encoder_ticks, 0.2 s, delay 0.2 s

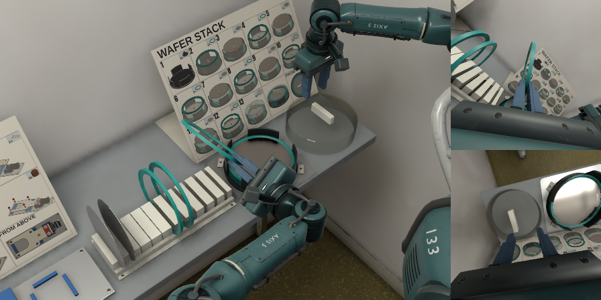R joints 100 51 -98 79 -84 91 -139, 535 -333 1041, 1 1 -100, 24 97 1, 44. L joints 84 22 -105 117 -8 -81 -41, 527 -16 1073, 96 -26 -11, -14 -79 59, 6. Torso joints 429. Base. Camera 83 564 1920, 42 -52 -74, -79 -61 -2
3187,2624,938,2944,1096,3083,471,44,3004,2303,851,3377,1952,1132,1578,6,429,0,0,2048

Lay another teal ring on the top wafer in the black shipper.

3187,2624,938,2944,1096,3083,470,44,2899,2235,888,3318,1878,1108,1745,0,430,0,0,2048
